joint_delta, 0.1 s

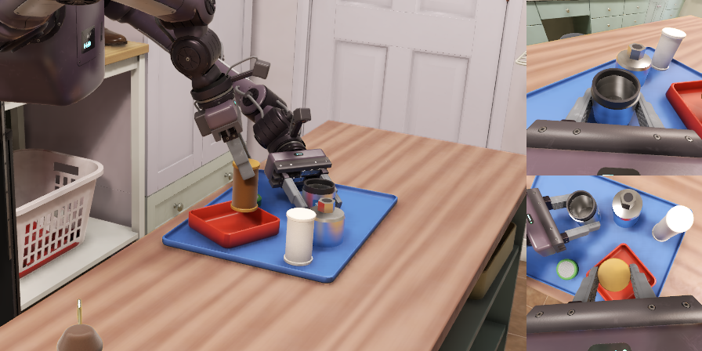R joints 124 49 -122 133 -63 -11 -20, 444 -159 119, 41 7 -91, 17 -99 0, 44. L joints 45 32 -70 92 -16 -8 -127, 568 -86 33, 48 -79 -39, -86 -52 0, 58. Torso joints 709. Base. Camera 602 -1488 591, -9 94 -34, 99 11 5

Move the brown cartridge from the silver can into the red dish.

R477518480517513459491494 L500500500499500501500490 B500500500
